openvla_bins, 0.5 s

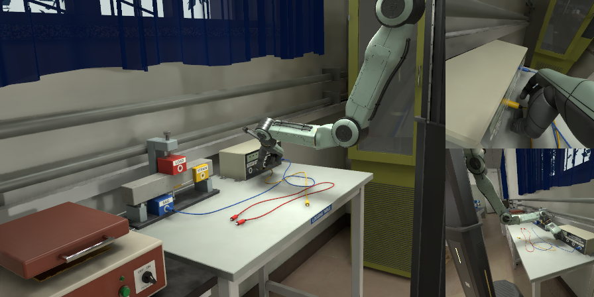R 178 84 1861, -25 85 47, 66 -21 73, 15, tips 21 32 129, 23 79 131, 8 53 81, -13 51 72. Base. Camera 1387, -6 -97 -22

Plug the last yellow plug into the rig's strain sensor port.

142 113 113 128 128 128 30 129 130 128 128 127 128 128 127 132 128 126 132 128 128 128
